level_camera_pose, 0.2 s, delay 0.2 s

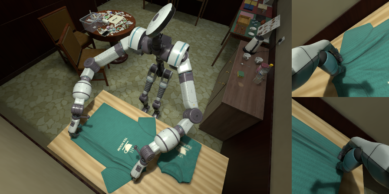R -542 1192 412, 0 100 -1, -50 -1 -86, 12, tips 22 44 152, 30 75 154, 6 78 154. L -17 1192 106, 1 100 0, 49 0 87, 14, tips 21 -43 152, 30 -76 154, 6 -78 154. Base. Camera 2012, 4 83 56, 100 -5 0
R365798353500600499450499414012t500500500i500500500m500500500 L496798276501600500549500587014t500500500i500500500m500500500 B500500500

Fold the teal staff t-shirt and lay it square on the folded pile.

R365799353500600500450500414000t503529488i499480493m500489497 L496799276501600500549500587000t504469488i500520493m500511497
